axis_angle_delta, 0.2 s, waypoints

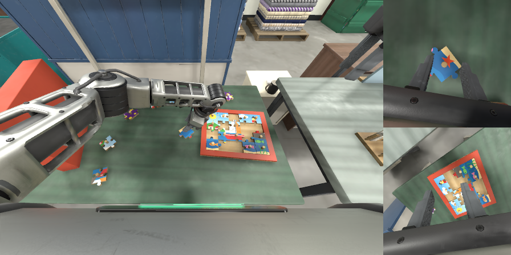R 409 -398 345, 0 0 -100, -94 35 0, 44. L 431 22 64, 8 46 -89, 98 -17 0, 44. Base. Head 0 57. Camera 110 0 533, 55 0 -84, 0 -100 0

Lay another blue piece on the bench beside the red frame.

right position: 0.0 0.0 0.0; rotation: -0.65 0.21 -0.73 0.2
left position: 0.0 -1.0 0.0; rotation: -0.17 0.01 0.99 19.2
base: 0.0 0.0 0.0
head: 0.7 -0.4
